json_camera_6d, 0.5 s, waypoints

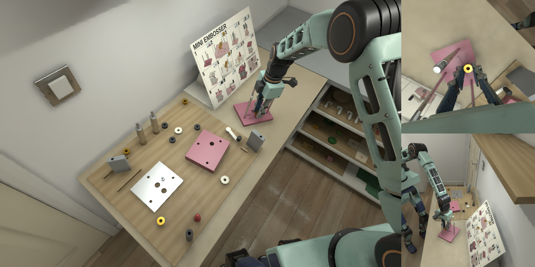R 249 -98 903, -4 55 83, 21 82 -54, 24. Base. Camera 743, 4 -56 -83
{"arm": {"position": [0.249, -0.098, 0.903], "rotation": [0.976, -0.156, 0.151, 0.213, 0.817, -0.535], "gripper": 0.024}, "base": [0.000, 0.000, 0.000]}

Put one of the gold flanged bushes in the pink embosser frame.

{"arm": {"position": [0.250, -0.093, 0.909], "rotation": [0.976, -0.157, 0.151, 0.214, 0.817, -0.535], "gripper": 0.000}, "base": [0.000, 0.000, 0.000]}
